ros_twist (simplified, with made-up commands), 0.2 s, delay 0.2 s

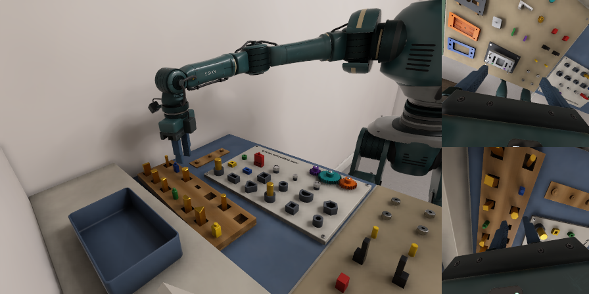R 525 -559 99, 0 -1 -100, -98 -22 1, 32. L 523 98 271, 0 0 -100, 0 -100 0, 110. Base. Camera 959 -111 420, -72 -53 -44, -56 83 -8

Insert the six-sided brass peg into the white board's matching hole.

right_twist: {linear: {x: -0.002, y: -0.002, z: -0.011}, angular: {x: 0.00, y: 0.00, z: 0.00}}
right_gripper: {position: 0.032}
left_twist: {linear: {x: 0.000, y: 0.000, z: 0.000}, angular: {x: 0.00, y: 0.00, z: 0.00}}
left_gripper: {position: 0.110}
cmd_vel: {linear: {x: 0.000, y: 0.000}, angular: {z: 0.00}}
